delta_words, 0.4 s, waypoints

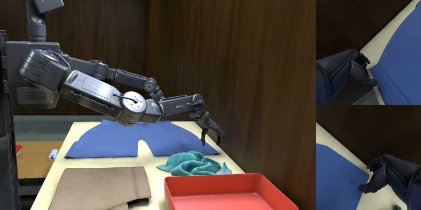R 245 409 1081, 0 100 0, 99 0 16, 50, tips 13 8 104, 18 72 105, 4 71 105, -10 71 102, -23 72 92. L 65 408 1491, 0 100 0, -99 0 -16, 49, tips 13 -9 105, 18 -72 105, 4 -71 105, -10 -70 102, -23 -72 92. Base. Camera 454, 1 23 97, 100 -4 0

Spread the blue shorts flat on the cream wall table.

R right 6 down 22 tipaway 0 close 12t500506500i500496500m500497500r500498500l500499500 L down 22 tipaway 0 close 21t501491499i500507500m500505500r500502500l500501500 B500500500
